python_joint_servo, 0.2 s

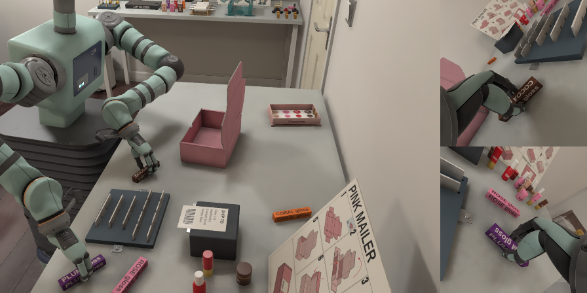R joints 43 119 -80 114 41 -27 106, 367 -581 16, 0 0 -100, 83 -56 0, 20, tips 12 23 104, 17 56 105, 4 56 105. L joints 90 1 -85 97 62 -106 130, 374 -199 15, 12 -5 -99, -92 38 -13, 20, tips 12 -21 105, 18 -54 105, 3 -54 106. Torso joints 183. Base. Camera 771 -1044 726, -16 81 -56, 98 20 1
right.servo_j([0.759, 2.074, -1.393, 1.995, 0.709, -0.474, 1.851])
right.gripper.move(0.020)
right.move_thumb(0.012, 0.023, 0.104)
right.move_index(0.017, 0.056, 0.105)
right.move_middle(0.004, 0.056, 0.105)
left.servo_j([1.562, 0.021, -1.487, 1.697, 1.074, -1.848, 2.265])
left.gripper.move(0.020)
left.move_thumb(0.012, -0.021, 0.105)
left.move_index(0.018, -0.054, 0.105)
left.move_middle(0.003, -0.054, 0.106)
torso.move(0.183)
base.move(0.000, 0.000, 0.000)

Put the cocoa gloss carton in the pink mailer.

right.servo_j([0.759, 2.073, -1.392, 1.994, 0.713, -0.473, 1.848])
right.gripper.move(0.014)
right.move_thumb(0.013, 0.026, 0.104)
right.move_index(0.017, 0.052, 0.105)
right.move_middle(0.004, 0.052, 0.105)
left.servo_j([1.560, 0.020, -1.493, 1.692, 1.064, -1.844, 2.266])
left.gripper.move(0.002)
left.move_thumb(0.012, -0.027, 0.105)
left.move_index(0.018, -0.049, 0.105)
left.move_middle(0.003, -0.048, 0.106)
